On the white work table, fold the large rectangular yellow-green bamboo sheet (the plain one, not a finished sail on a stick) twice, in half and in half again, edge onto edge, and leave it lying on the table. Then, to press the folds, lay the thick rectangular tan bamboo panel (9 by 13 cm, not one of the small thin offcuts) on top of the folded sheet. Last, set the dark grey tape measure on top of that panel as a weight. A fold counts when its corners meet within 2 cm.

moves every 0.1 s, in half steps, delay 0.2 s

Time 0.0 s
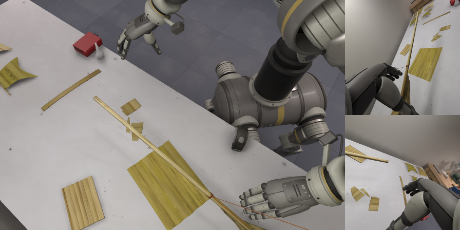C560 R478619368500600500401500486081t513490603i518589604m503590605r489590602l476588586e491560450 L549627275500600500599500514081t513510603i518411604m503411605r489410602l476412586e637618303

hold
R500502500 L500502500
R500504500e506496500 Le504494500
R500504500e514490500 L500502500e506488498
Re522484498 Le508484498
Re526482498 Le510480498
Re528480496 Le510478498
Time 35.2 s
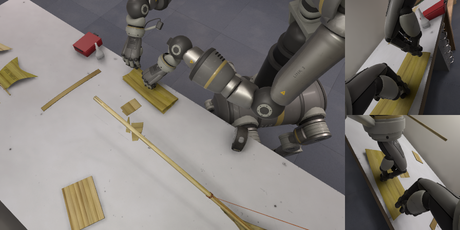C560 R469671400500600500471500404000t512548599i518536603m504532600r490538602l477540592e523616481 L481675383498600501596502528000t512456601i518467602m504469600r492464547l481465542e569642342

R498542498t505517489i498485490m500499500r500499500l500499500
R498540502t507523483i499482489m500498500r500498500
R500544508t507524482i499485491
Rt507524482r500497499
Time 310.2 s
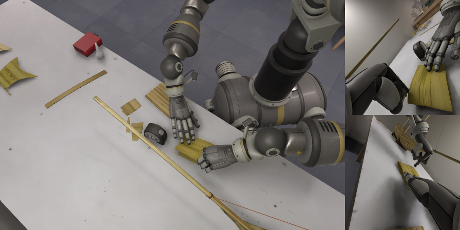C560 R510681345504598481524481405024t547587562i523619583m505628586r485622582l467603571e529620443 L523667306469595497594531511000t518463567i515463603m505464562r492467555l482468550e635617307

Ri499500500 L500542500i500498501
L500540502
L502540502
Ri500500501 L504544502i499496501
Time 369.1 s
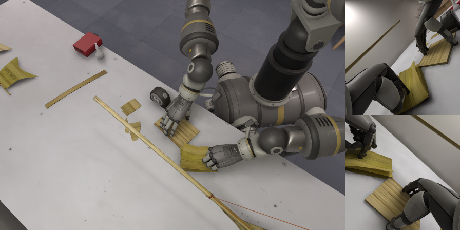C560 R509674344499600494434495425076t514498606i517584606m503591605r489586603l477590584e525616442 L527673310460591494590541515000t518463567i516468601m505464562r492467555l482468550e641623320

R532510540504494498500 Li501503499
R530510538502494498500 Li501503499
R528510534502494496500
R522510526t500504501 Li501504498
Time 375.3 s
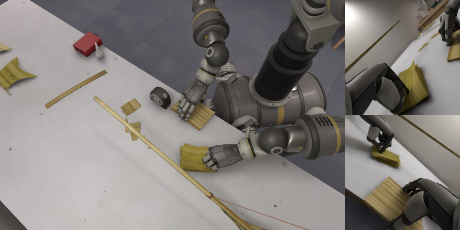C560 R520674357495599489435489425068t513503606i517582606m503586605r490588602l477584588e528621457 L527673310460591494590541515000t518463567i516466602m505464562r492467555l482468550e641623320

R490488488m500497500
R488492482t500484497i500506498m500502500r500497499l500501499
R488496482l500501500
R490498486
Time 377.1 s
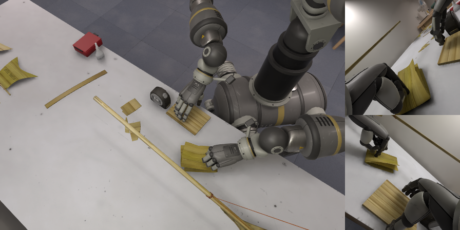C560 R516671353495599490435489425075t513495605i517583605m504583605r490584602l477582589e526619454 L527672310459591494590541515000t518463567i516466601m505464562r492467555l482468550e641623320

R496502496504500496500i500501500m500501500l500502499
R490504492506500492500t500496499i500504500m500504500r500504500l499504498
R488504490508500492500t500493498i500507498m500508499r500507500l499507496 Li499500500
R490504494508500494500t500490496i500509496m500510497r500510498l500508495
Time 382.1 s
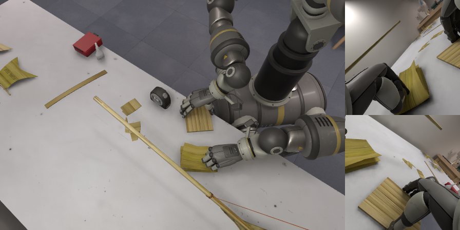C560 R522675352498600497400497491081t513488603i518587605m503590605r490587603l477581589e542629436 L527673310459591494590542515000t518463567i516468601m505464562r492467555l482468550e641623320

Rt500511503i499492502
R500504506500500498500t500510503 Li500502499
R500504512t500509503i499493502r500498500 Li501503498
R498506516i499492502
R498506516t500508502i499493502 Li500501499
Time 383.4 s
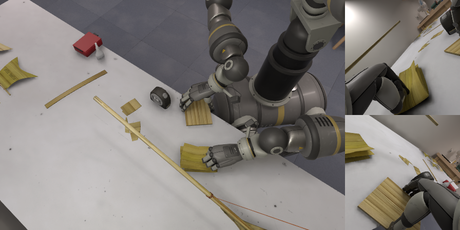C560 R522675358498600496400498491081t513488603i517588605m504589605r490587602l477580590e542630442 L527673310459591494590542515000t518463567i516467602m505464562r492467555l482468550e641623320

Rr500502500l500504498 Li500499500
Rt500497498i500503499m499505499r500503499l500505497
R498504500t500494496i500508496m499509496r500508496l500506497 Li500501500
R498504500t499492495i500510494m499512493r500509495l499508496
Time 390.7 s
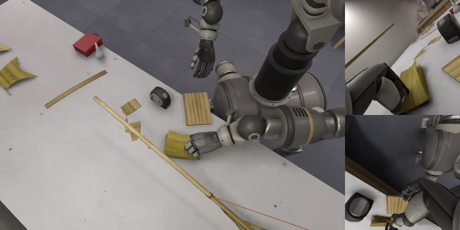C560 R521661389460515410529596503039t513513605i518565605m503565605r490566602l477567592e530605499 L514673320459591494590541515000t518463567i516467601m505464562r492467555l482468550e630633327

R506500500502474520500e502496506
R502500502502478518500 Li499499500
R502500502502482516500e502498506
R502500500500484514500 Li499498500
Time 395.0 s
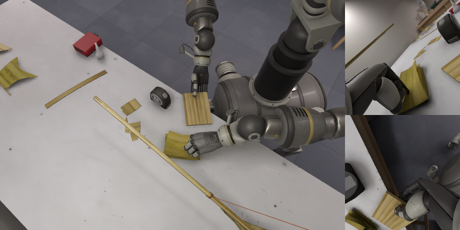C560 R521676372487510401501599510007t513529604i518551605m503546605r489545603l477546592e527614481 L514673320459591494590541515000t518463567i516467601m505464562r492467555l482468550e630633327

Rt500499500i500496500m500499500
Ri500496501
Ri500496500
Ri500495500r500501501 Li499498501
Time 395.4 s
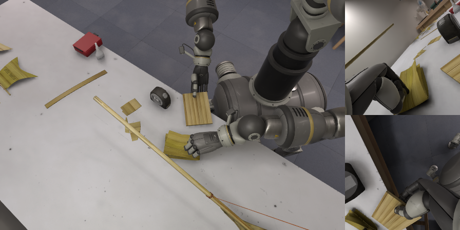C560 R521676371487510401501599510005t513528605i518547605m503545606r489545601l477544592e527614481 L514673320459591494590541515000t518463567i516466601m505464562r492467555l482468550e630633327

Rt501515495i499494497m500496498r501500500l500497500
Rt503528488i499488494m501492496r501498499 Li499499501
Rt505536480i498483490m501489494r501496498 Li499500501
Rt505534481l501497499
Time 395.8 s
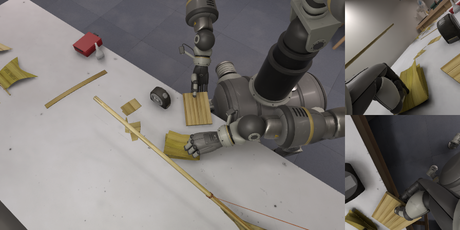C560 R521676371487510401501599510001t513530604i518544605m503544605r490545602l477543592e527614481 L514673320459591494590541515000t518463567i516466601m505464562r492467555l482468550e630633327

Ri498482490l502496498
Li500499500
hold
Rl501498499
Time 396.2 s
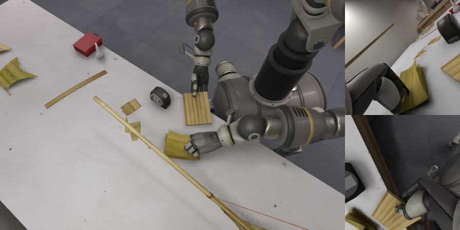C560 R521676371487510401501600510000t513531604i517544605m504543605r490544601l477542592e527614481 L514673320459591494590541515000t518463567i516467601m505464562r492467555l482468550e630633327

Li499498501
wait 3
R500496500
R500490500
R498486500
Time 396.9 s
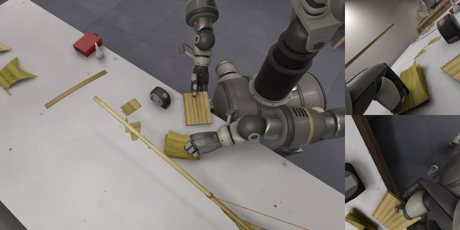C560 R521676371487510401501599510000t513531604i517544605m504543605r490544601l477542592e527614481 L514673320459591494590541515000t518463567i516467601m505464562r492467555l482468550e630633327

R498484498t503532482l502499499
R500482498i499480489l500499500
R500482498
R498484500l499501500
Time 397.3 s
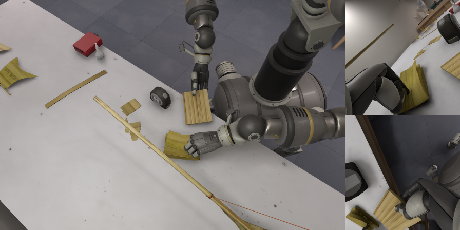C560 R521673371487510401501599510000t514532604i517545605m504543605r490543600l478540591e526612482 L514673320459591494590541515000t518463567i516467601m505464562r492467555l482468550e630633327

R498486500i498481490l500499500
hold
hold
hold
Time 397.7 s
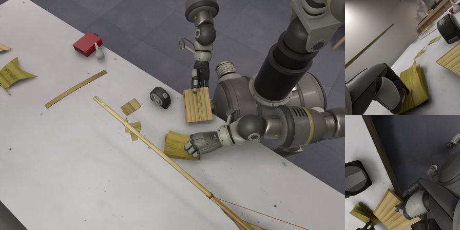C560 R520669372487510401501599510000t514532604i518545605m504544605r490543600l477541591e525610483 L514673320459591494590541515000t518463567i516467601m505464562r492467555l482468550e630633327

R500490496500502504500
R500480494500506508500t502531482l502499499
R500476492498512510500
R498476488498514512500
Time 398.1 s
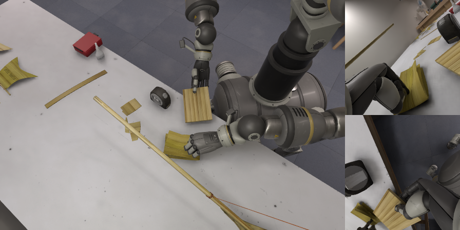C560 R520668371485510402499599510000t514532604i518545605m504543605r490543600l477540592e526611483 L514673320459591494590541515000t518463567i516467601m505464562r492467555l482468550e630633327

R496480480500520512500
R494486472502524510500
R494492468504528508500e532546460
R492498466504530508500
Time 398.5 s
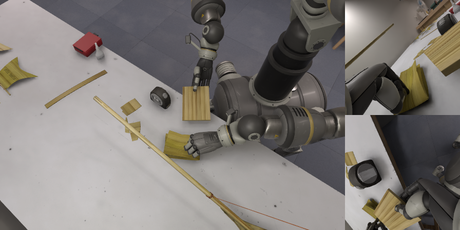C560 R520663368472508404492599511000t514532604i518545605m504543605r490543600l478540591e531619480 L514673320459591494590541515000t518463567i516467601m505464562r492467555l482468550e630633327

R492500464504530506500
R490498464504528506500
R490500466504526506500
R488500468504522506500
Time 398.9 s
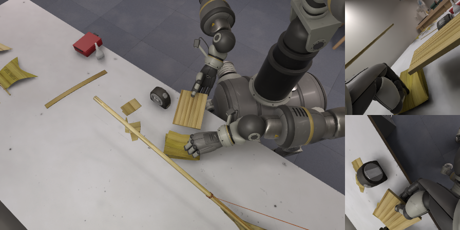C560 R517662361452509413490598516000t514532604i518545605m504543605r490543600l478540591e537627468 L514673320459591494590541515000t518463567i516467601m505464562r492467555l482468550e630633327

R484500468504512506500t501531482
R480502470502504504500
R476500472502498504500
R474500474502492504500
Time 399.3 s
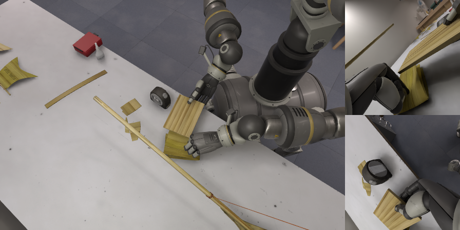C560 R513662353440509420487597520000t514532604i518545605m504543605r490543600l478540591e539629458 L514673320459591494590541515000t518463567i516467601m505464562r492467555l482468550e630633327

R474502476502488502500
R474504476502486502500
R474502474502486502500
R474502474502486502500
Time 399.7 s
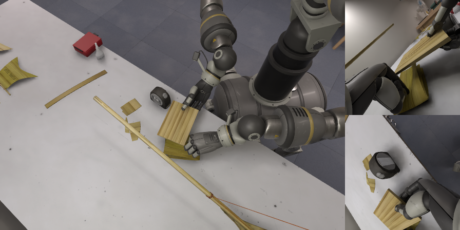C560 R508662348445509417484597521000t514532604i518545605m504543605r490543600l478540591e534626454 L514673320459591494590541515000t518463567i516467601m505464562r492467555l482468550e630633327

R476502476502486502500
R480502478504484502500
R484504476504482502500
R486504476502482502500
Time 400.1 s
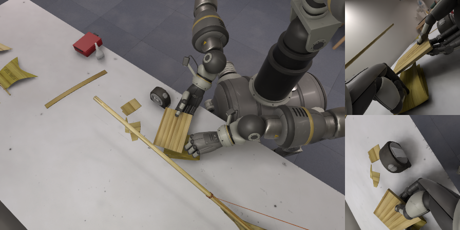C560 R503663343454509412480596520000t514532604i518545605m504543605r490543600l478540591e530622451 L514673320459591494590541515000t518463567i516467601m505464562r492467555l482468550e630633327

R490504480502482500500t500531483
R494504484502484500500
R496502490
hold
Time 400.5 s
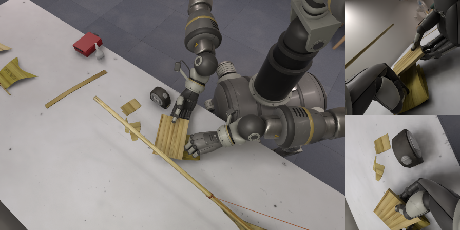C560 R501663338467511406476595519000t513532604i518545605m504544605r490543600l478540591e526618448 L514673320459591494590541515000t518463567i516467601m505464562r492467555l482468550e630633327

hold
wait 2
R502506498502502500500
R504512498504504498500r500500501
R506514500
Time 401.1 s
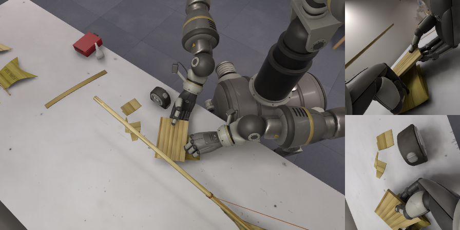C560 R501664337468511406476595519000t513532604i518545605m504543605r490543600l478540591e526617447 L514673320459591494590541515000t518463567i516467601m505464562r492467555l482468550e630633327

R506512500504502500500
R506512500r500498499
R506512498504500498500
R506510500506500498500
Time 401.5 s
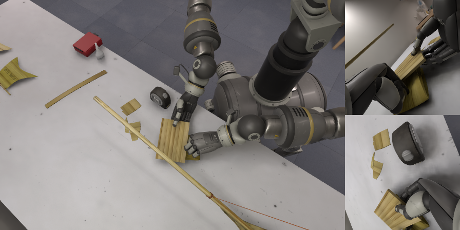C560 R502667337466514407477595523000t513532604i518545605m504543605r490543601l478540591e527618446 L514673320459591494590541515000t518463567i516467601m505464562r492467555l482468550e630633327

R502506500508500498500
R502506500510500496500
R500506498514500494500
R500506498516498494500
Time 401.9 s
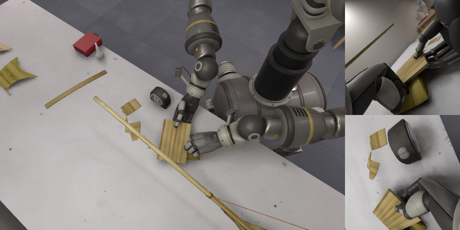C560 R503668337467519408478594527000t513532604i518545605m504543605r490542601l478540591e526617444 L514673320459591494590541515000t518463567i516467601m505464562r492467555l482468550e630633327

R500506498516498494500
R500506498516500494500
R500506498516500494500
R500506498514498494500
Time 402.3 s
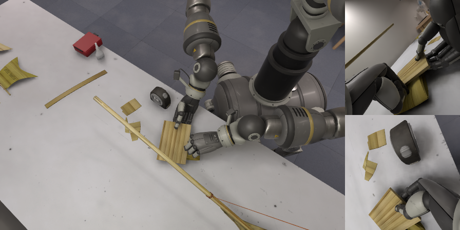C560 R503669337468531410482591537000t514532604i518546605m504543605r490542601l478540591e524614440 L514673320459591493590541515000t518463567i516467601m505464562r492467555l482468550e630633327

R502504500512498494500
R502504500508500496500t499529484i498479489m500489494
hold
hold
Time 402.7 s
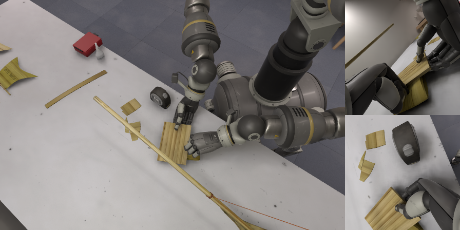C560 R504671337470540413486588546000t514533604i518547606m504544605r490542601l478541591e523612437 L514673320459591494590541515000t518463567i516467601m505464562r492467555l482468550e630633327

hold
R498500500504500498500t498516493i499489495m500495497l500499499
R498500500506500494500t500499500i501500500m501500500r501500500l501500500
R498500500506500492500i500501500m500501500r500501500l500501500
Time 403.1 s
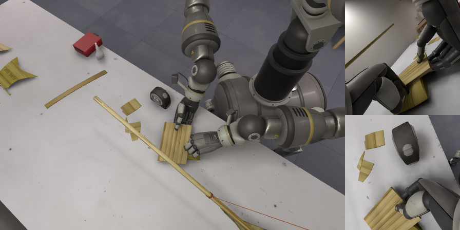C560 R504671337470542414487587547000t514533604i517547606m503543605r490542601l478541591e523611437 L514673320459591494590541515000t518463567i516467601m505464562r492467555l482468550e630633327

R498500502506500492500t500499500r500501500
R498500502508498492500i500501500m500501500r499501500l500501500
R500502500508498492500t499500500r500502500
R500502500506500492500t499496500i500505500m500505500r500505500l502502499
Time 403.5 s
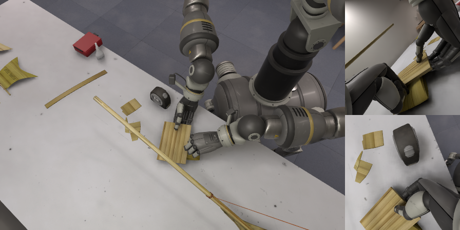C560 R504671338473547416492586551004t514530604i517549606m504545606r490544601l477543592e522610436 L514673320459591494590541515000t518463567i516467601m505464562r492467555l482468550e630633327

R498500502506500492500t499494500i500506499m500508499r500508501l500510500
Rt498493500i500504499r500508501l499513500
Rl500511500
Rt499500500m499504501l500505500
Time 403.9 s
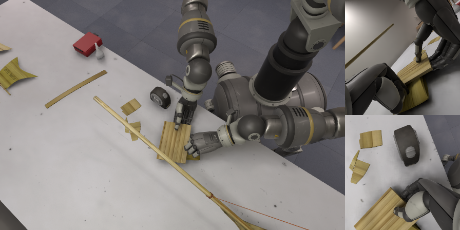C560 R504671338476552418496584554015t513525604i518554605m504550604r490551602l478552592e522609435 L514673320459591494590541515000t518463567i516467601m505464562r492467555l482468550e630633327

Rm499505501r499502500l500501500
Rl499499500
R502504506m499505501
R506504512t500501500r499502501
R508504516m500505502r500502501
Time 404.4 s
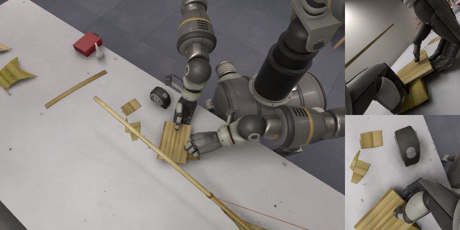C560 R504671338476552418496584554016t513524604i518554605m503552604r489553602l477556592e522608435 L514673320459591494590541515000t518463567i516467601m505464562r492467555l482468550e630633327

R506504518m500506502r500502501
R506504518
R508504518t500497500i500502500m500509501r500505500l500503500
R508502516t500494500i500506500m500513501r500508500l500506500e502510518
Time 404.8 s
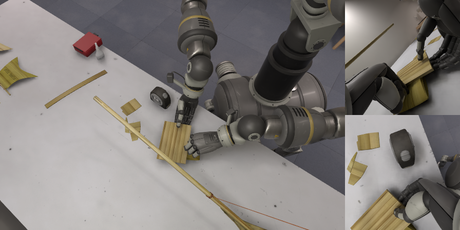C560 R505670341476552418496584554015t513525604i518554605m503553605r489554602l477556592e521609439 L514673320459591494590541515000t518463567i516467601m505464562r492467555l482468550e630633327

R508498516t500491500i500509500m500518500r500512499l500509500
R510488520498500498500t500491500i500509500m500520500r500514499l500509500
R512476524496500496500m500518500r500513499
R512464524496500496500m499514500r500504500
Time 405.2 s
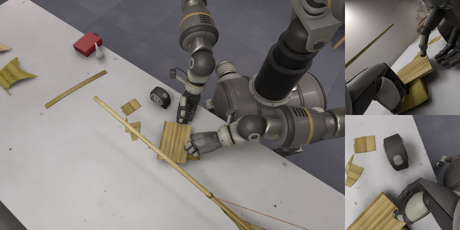C560 R508668345477551417496584554033t512517604i518562605m504564605r489565602l477564592e520610443 L514673320459591494590541515000t518463567i516467601m505464562r492467555l482468550e630633327

R512458522496502496500m500501500r500497501
R512458524496502498500m500492500r500495501
R512456528494502500500t500496500i500504500m500494500r500500501l500504500
R506450536494506506500t500492500i500508500m500500501r500506500l500507500
